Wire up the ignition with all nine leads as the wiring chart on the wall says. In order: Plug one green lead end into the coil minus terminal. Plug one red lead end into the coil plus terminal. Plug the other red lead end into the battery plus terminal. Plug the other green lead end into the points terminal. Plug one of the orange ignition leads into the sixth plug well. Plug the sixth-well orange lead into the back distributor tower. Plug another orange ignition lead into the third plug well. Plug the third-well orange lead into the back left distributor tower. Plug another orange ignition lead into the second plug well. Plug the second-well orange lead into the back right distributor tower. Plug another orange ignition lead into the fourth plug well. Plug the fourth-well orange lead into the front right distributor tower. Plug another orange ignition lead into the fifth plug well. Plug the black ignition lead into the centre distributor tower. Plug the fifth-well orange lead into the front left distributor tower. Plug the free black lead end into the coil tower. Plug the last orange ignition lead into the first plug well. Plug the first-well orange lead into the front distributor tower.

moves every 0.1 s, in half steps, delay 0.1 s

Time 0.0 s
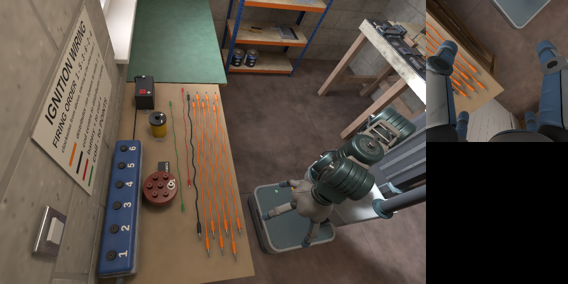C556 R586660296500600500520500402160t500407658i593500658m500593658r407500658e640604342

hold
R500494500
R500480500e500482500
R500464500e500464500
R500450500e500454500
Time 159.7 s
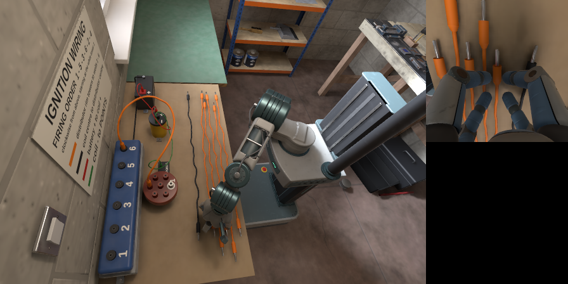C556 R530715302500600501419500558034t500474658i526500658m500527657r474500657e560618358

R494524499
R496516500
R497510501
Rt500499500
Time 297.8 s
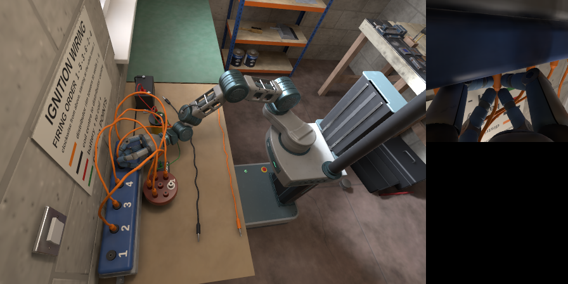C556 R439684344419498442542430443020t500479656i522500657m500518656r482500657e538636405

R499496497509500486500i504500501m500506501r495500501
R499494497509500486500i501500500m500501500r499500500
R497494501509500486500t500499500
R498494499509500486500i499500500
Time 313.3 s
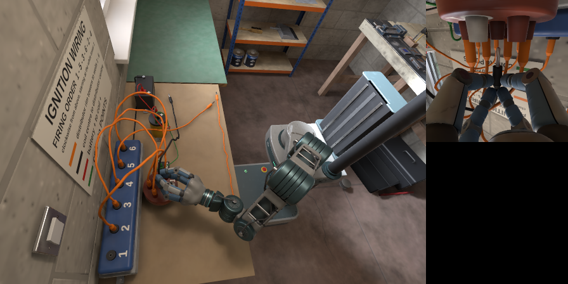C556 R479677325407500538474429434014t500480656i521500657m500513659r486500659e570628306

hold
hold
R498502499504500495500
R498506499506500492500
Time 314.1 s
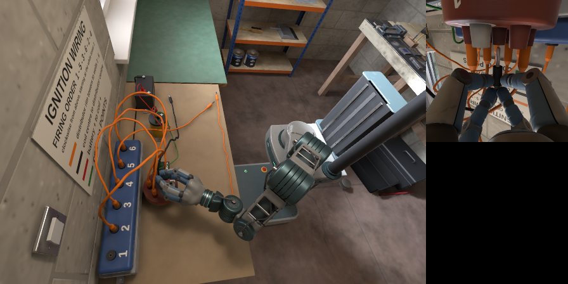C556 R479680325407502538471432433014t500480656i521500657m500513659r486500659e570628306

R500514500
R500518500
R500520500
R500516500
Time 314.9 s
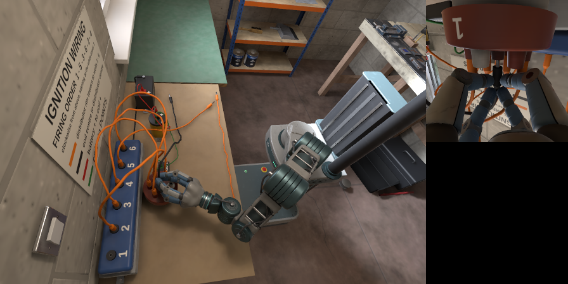C556 R479684325407502538471432433014t500480656i521500657m500513659r486500659e569632305

R500500500
Rt500502499i497500498m500494496r507500496
R499500502t500498501i501500500m500503498r498500498
Rt500496501i503500501m500510499r491500499
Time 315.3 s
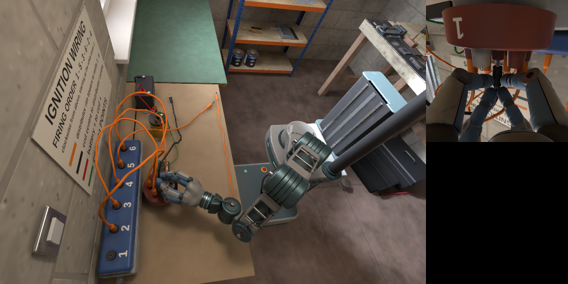C556 R479684325407502538471432433016t500480657i521500657m500514658r484500658e569632305

R499498502498500495500t500496501i504500501m500511499r491500499
R496496503495500491500t500496501i504500501m500510500r491500500
R496494503493500488500m500504500r496500500
R496494503493500488500t500499500i501500500
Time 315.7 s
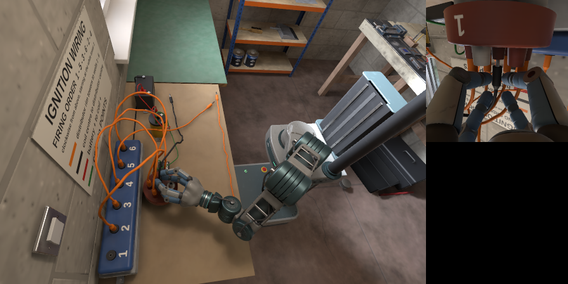C556 R478684326408508538467432435031t500475658i525500658m500525658r475500658e569627307

R499494502493502488500
R499496502493502488500
R497496501493500488500
R496496503493500488500
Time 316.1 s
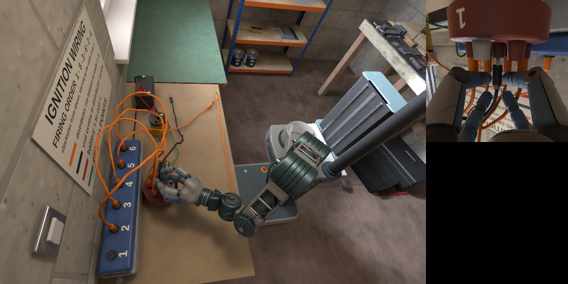C556 R478683326409518538461432438031t500475658i525500657m500525658r475500658e571620311

R496496503494500488500
R497496501494500490500
R499498502495500493500
hold
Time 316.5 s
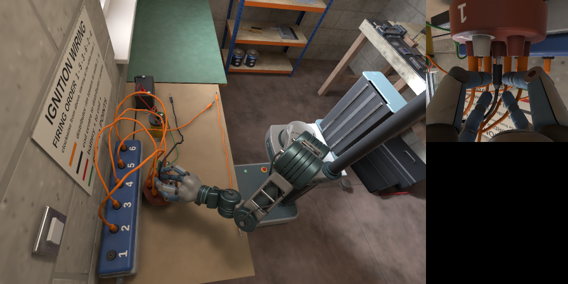C556 R478683326411526537456432441031t500475658i525500657m500525658r475500658e572615314

hold
hold
hold
Rt500505500i495500500m500495500r505500500
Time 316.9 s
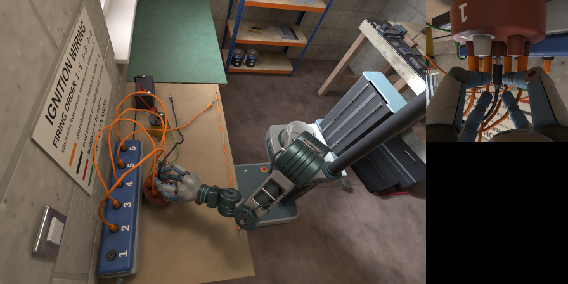C556 R478683326411526537456432441031t500475658i525500657m500525658r475500658e572615314

hold
Rt500505500i495500500m500495500r505500500
Rt500500499i500500499m500495500r505500500
Rt500500499m500495500r505500500
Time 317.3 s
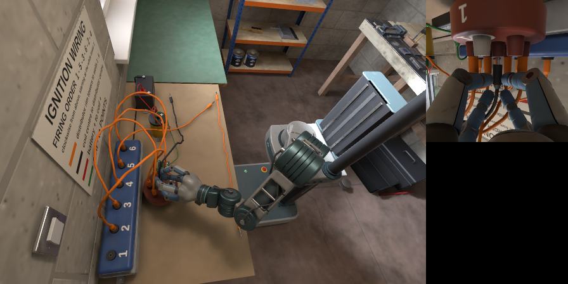C556 R478683326411526537456432441022t500478658i523500658m500519658r480500658e572615314

Rm500495500r505500500
Rm500495500r506500500
Rm500494500r506500500
Rm500493499r507500499
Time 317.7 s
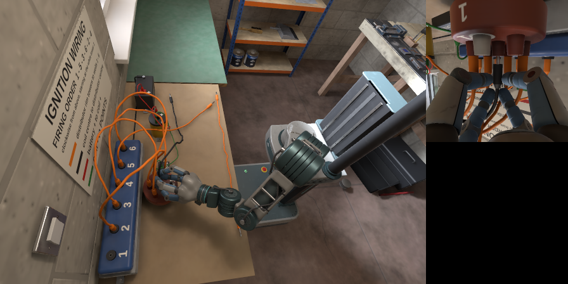C556 R478683326411526537456432442019t500478657i524500657m500515659r484500659e572615314

Rm500492499r503500498
Rt500509496i486500494m500483490r518500490
Rt500520490i471500484m500468478r533500478
Rt500528483i460500472m500457464r544500465
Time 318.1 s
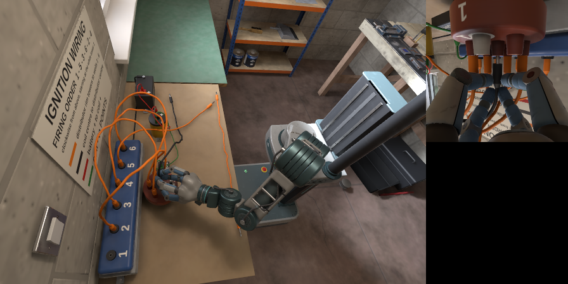C556 R478683326411526537456432441012t500481656i520500656m500512658r486500658e572615314

Rt500524485i464500475m500461468r541500468
R499502502t500518490i472500483m500469477r533500477
R499508502t500516491i474500484m500470478r532500478
R499516502499500497500t500519489i470500481m500466475r536500475
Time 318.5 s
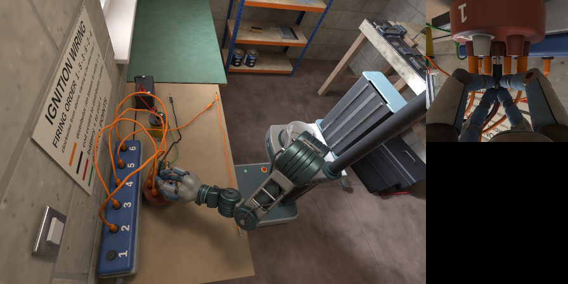C556 R478683326411526537456432442010t500482655i519500656m500511658r487500658e572615314

R497522501t500522487i467500477m500463470r539500470
R497526501t500524485i463500473m500460466r542500466
R497530501
R499536502i464500474
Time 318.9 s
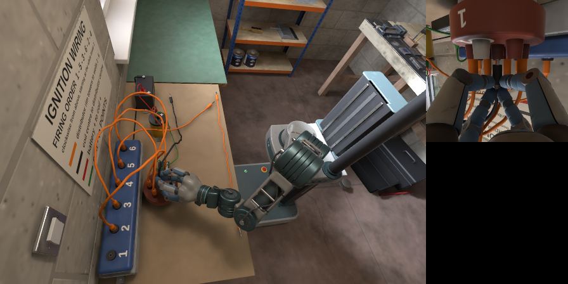C556 R478686326411526536456432442009t500482655i519500655m500511658r487500657e571617313

R499528502t500522487i466500477m500463470r539500470
R498528504
Rt500518490i471500481m500467475r535500475
Rt500515492i476500486m500472480r530500480
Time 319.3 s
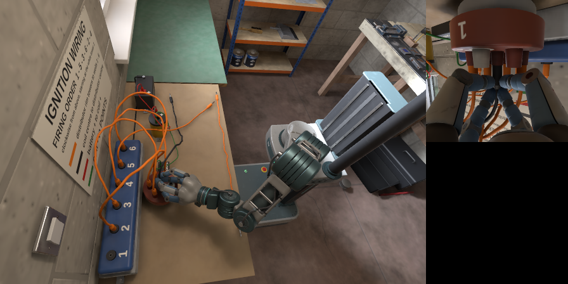C556 R478686326410525536457431442009t500483655i519500655m500511658r487500658e570618312

Rt500511495i482500490m500477485r525500485
Rt500510495i483500491m500478486r524500486
R496526503
R499514502t500507497i487500494m500485490r517500490
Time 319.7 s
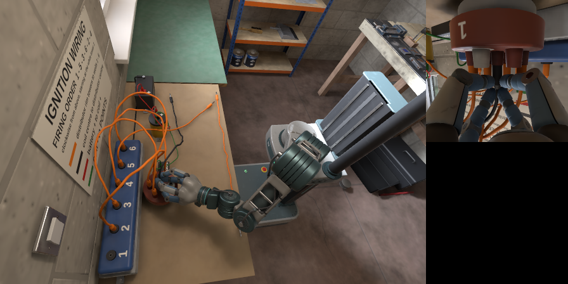C556 R478686326410525536457431442010t500482655i519500656m500511658r486500658e570618312

R499502502t500499500i497500498m500501496r502500496
R499500502t500493501i506500501m500513499r489500499
Rt500492502i507500502m500514500r487500500
Rt500492502i507500502m500513501r488500501
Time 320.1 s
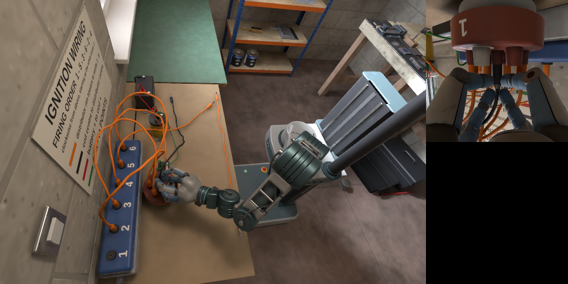C556 R478686326411527536455432442026t500476657i523500656m500521657r478500657e571617314

R502500501t500497501m500506501r494500501
R522492491i502500500m500501500r499500500
R549484481t500501500i499500500m500499500
R575476496i499500500
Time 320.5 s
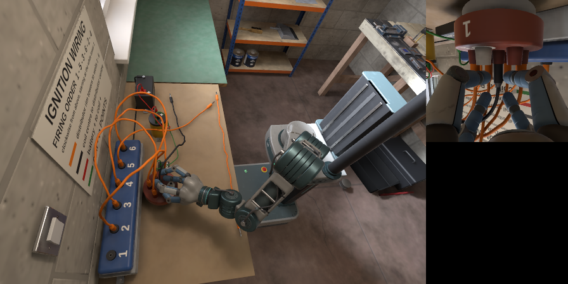C556 R482685324411527536455432442035t500473658i527500657m500527657r473500657e575615312

R585472526502500496500
R585470563505498485500
R580472587511494472500
R572476604514492462500e578414615
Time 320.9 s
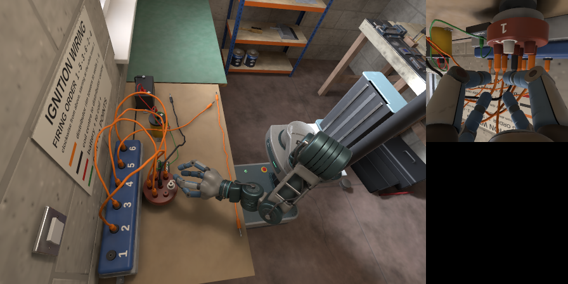C556 R500679334413534535451439438034t500474658i527500658m500526657r473500657e588602321

R566478607515490460500e595428626
R561480605514488462500e606448617
R554484599512488466500e611468593
R547488600510486465500e610484566
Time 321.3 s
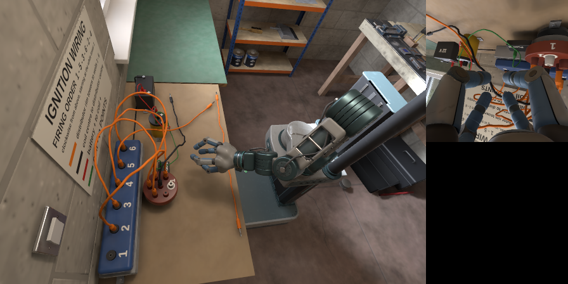C556 R513676356422553532443459429034t500474658i527500658m500526657r473500657e608590344

R546488607511484463500e603496539
R544488617511482463500e579502507
R539492621510480460500e538504485
R534496623510476460500e490502480
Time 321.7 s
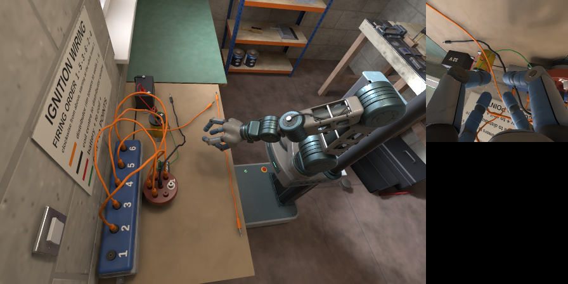C556 R522674378434570527445479419034t500474658i527500658m500526657r473500657e624590348

R528500627508474460500
R521506628506474461500
R516514628506472461500
R510520627503470461500
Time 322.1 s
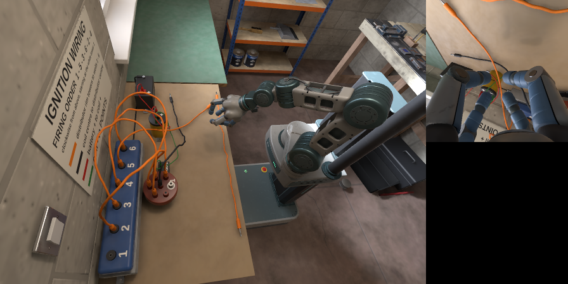C556 R528676404451585520458498409034t500474658i527500658m500526657r473500657e610590350

R502526625501468461500
R494534624500468462500
R488542618499466462500
R481552613496466462500
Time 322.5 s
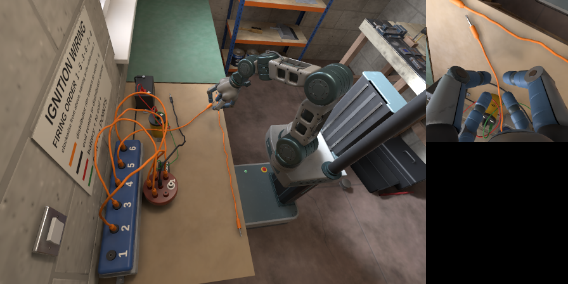C556 R528682429473596511481506402034t500474658i527500658m500526657r473500657e588592371

R475564608495466464500
R472576595494466466500
R473586576492468470500
R477586553494476480500e430562575
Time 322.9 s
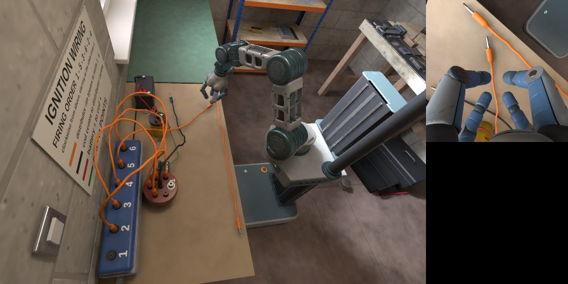C556 R523698449496600501507501400034t500474658i527500658m500526657r473500657e566602397

R486576529498488490500
R493550510
R497522501
R500506500
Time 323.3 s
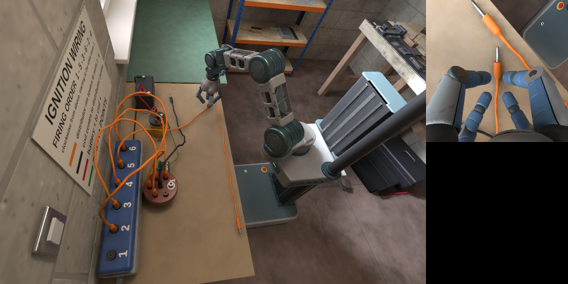C556 R521709453501600500512500401034t500474658i527500658m500526657r473500657e560609403

hold
hold
R501520498
R504538497
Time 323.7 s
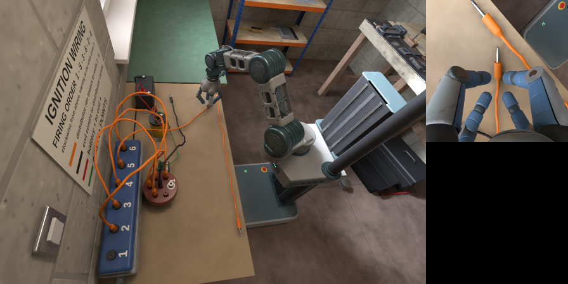C556 R521710453500600500512500401034t500474658i527500658m500526657r473500657e560610403

R503542499
R503532499
R500526500
R500520500
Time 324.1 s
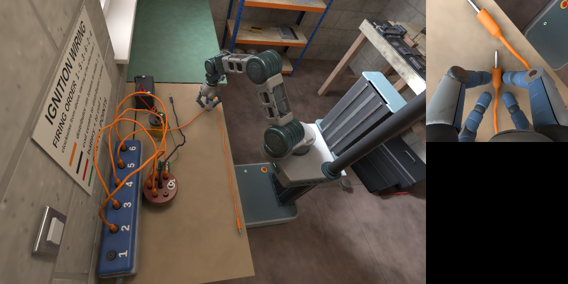C556 R522718452500600500512500401034t500474658i527500658m500526657r473500657e559612405

R500512500
hold
hold
Rt500505500i495500500m500495500r505500500
hold
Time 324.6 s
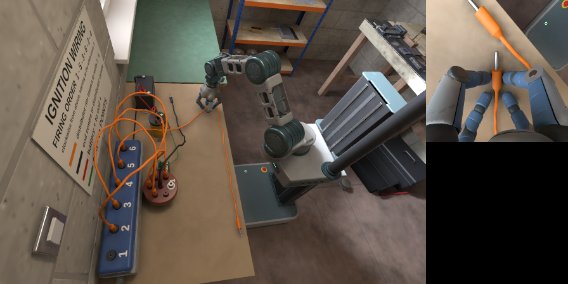C556 R522719452500600500512500401033t500474657i526500657m500526657r474500657e558613406

Rt500505500i495500500m500495500
Rt500501500i499500500m500495500r505500500
Rm500495500r505500500
Rm500495500r505500500
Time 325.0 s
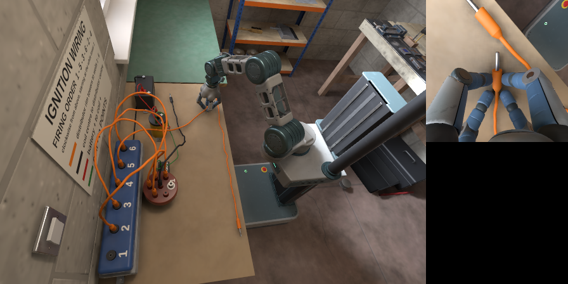C556 R522719453500600500512500401023t500478658i523500658m500520657r480500657e559613406

Rm500495500r505500500
Rm500495500r505500500
Rm500495500r505500500
Rt500502499i498500499m500498499r502500499
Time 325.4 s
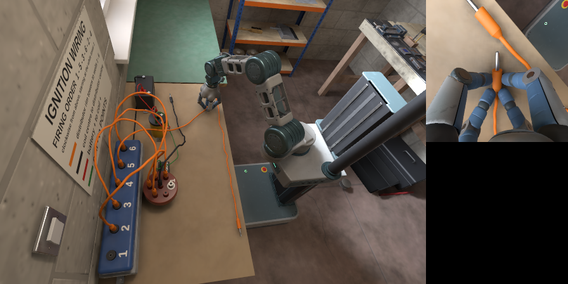C556 R522719452500600500512500401020t500477658i523500658m500516658r484500658e559613406

Rt500510496i486500494m500486493r514500493
Rt500518491i474500486m500475484r525500484
Rt500522488i467500480m500467477r533500477
Rm500468478
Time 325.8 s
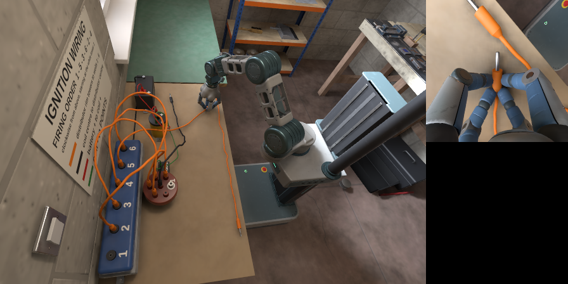C556 R522719452500600500512500401015t500480657i521500657m500514657r486500657e559613406

hold
Rr531500479
R500486500500502500500
R499458497502502501500
R496428485505508507500
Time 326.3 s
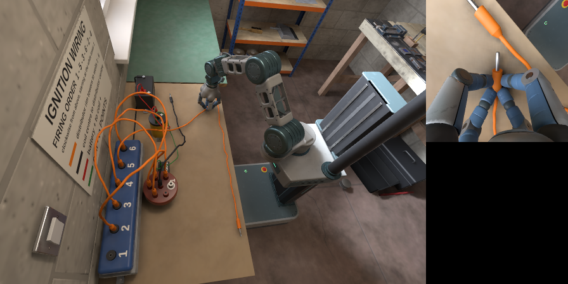C556 R522717452500600500511500401014t500481656i520500657m500514657r486500657e560611404

R494406462511518514500
R490398438514526522500
R489400421516530527500
R490412411514530531500
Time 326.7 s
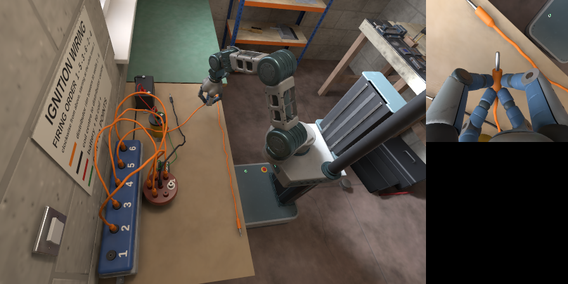C556 R520698444488599509497509400014t500481656i520500657m500514657r486500657e572599386

R492422401510528534500
R492434392508524535500
R496444385507522537500
R495454380503518539500
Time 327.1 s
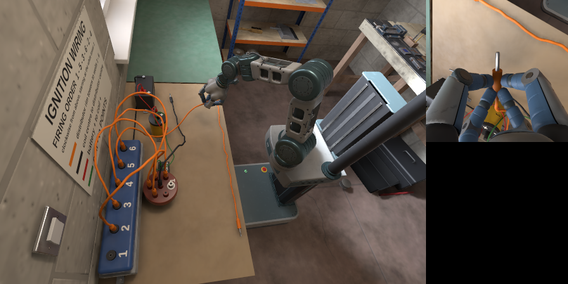C556 R517682423468592521475513404014t500481656i520500657m500514657r486500657e591592364

R495462380500516542500
R492470378495514542500
R491474376493512543500
R491478376488510543500
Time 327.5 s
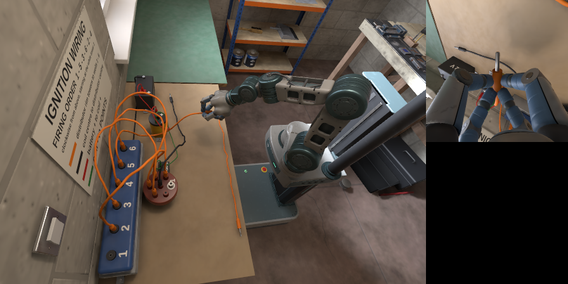C556 R515675398445579526461503408014t500481656i520500657m500514657r486500657e611590350

R491484376485508544500
R489488375485506546500
R487492374482504547500
R485496375479502548500
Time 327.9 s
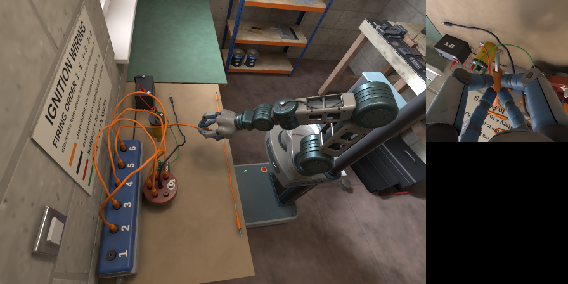C556 R513671372423560523459481411014t500481656i520500657m500514657r486500657e621590348

R482498376477500549500e467514475
R478500376477500549500e454536449
R475502377477502547500e442562423
R461506379478504545500e421580393
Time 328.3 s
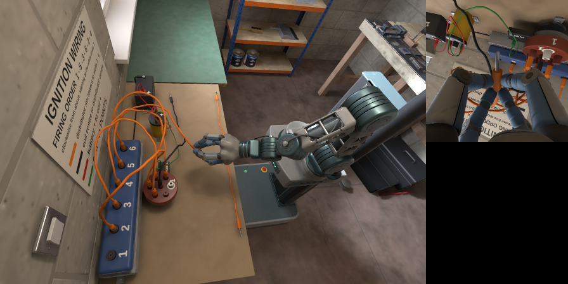C556 R509670346407534516469455416014t500481656i520500657m500514657r486500657e612596339

R443510384477508544500e412598378
R431514394477512542500e419614383
R423520410479512539500
R426528442484510528500
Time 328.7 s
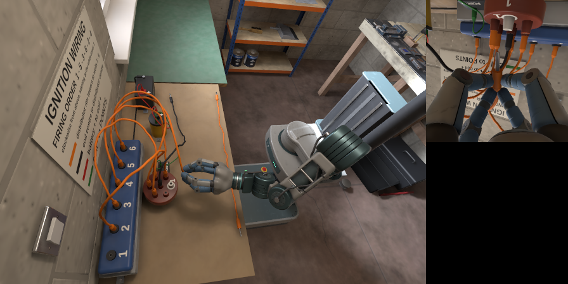C556 R497671322402509518481435426014t500481656i520500657m500514657r486500657e597618317

R434536481491506514500
R453528506
R476514513
R492504507
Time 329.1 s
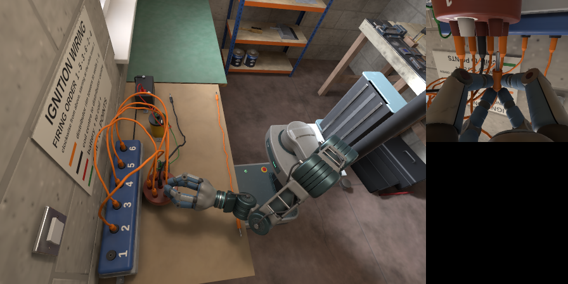C556 R486677317402501521485430431014t500481656i520500657m500514657r486500657e588628312

hold
hold
hold
hold
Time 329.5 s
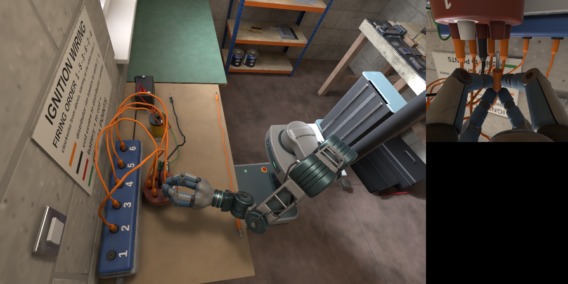C556 R485677318402501521485430431014t500481656i520500657m500514657r486500657e588628313

hold
R498500504
hold
hold
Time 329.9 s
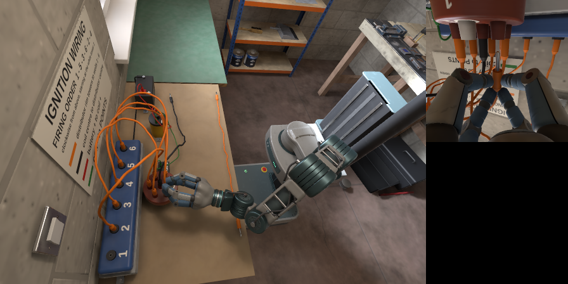C556 R485677318402501521484430431014t500481656i520500657m500514657r486500657e588628313

hold
R500502500503500508500
R499508497506500514500
R497514496507500512500
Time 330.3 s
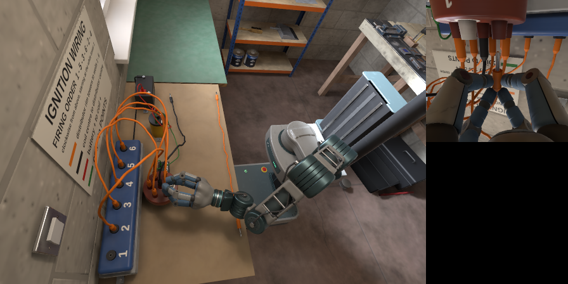C556 R485678318402496521488430429014t500481656i520500657m500514657r486500657e587632312

R499514497506500510500
R500512500503500508500e501536498
R501512498e506530501
R502510501e505516503
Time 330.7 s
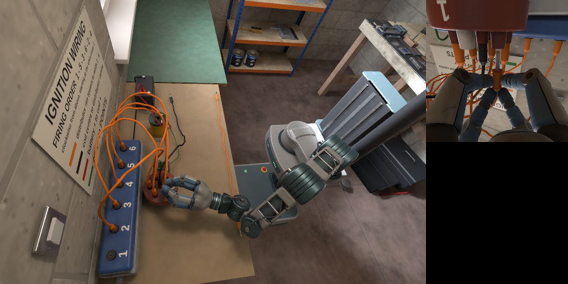C556 R485680318403490521491432428014t500481656i520500657m500513657r486500657e586639311

R501512503
R500516500e505518503
R500518500e505522503
R502520501e505522503
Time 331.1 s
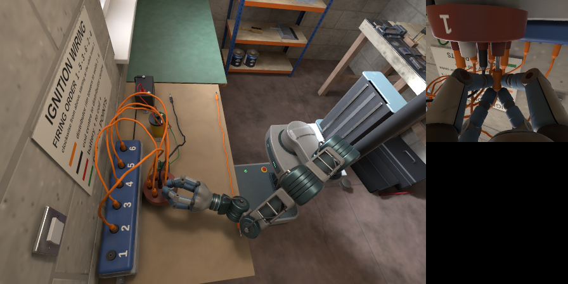C556 R485683318403490521492431428014t500481656i520500657m500513657r486500657e587643311

R500518500
R500514500501500498500
hold
hold
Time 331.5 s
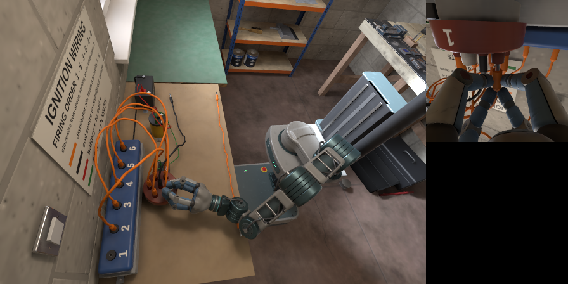C556 R485685318403490521492432427014t500481656i520500657m500513657r486500657e587645311

hold
R500502500t500518491i472500484m500473482r528500481
R502500501t500509495i484500491m500487491r514500490
Rt500499500i499500499m500505499r496500498
R500498500t500495501i504500501m500511501r490500500
R499496502498500495500t500495501i504500501m500512501r489500501
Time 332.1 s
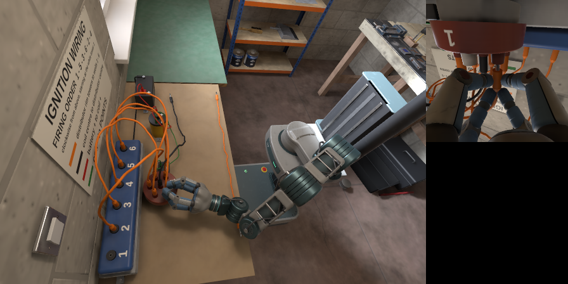C556 R485685318403490521491432427018t500479657i522500657m500516656r483500656e587645311

R497496501496500489500t500496501i504500500m500508501
R497494501495500487500i502500500m500503500r497500500
R497494501496500485500t500500501
R499494502496500485500t500501500i499500500r501500500
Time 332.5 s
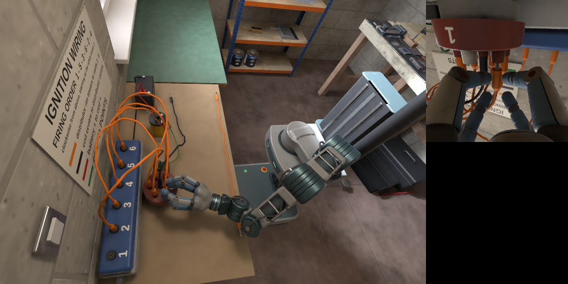C556 R485685318402498521486431429032t500474658i525500657m500525657r474500657e588637312

R499494502495500487500
R499494502495500487500
R497494501496500485500
R497494501496500485500
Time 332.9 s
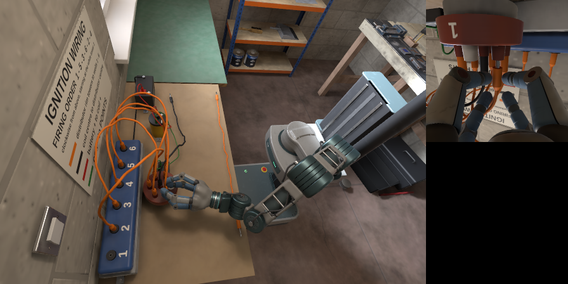C556 R484684318403508521480431431031t500475658i524500657m500525657r475500657e589629315

R497494501496500485500
R499496502495500487500
R500494500495500487500
R498494499495502487500
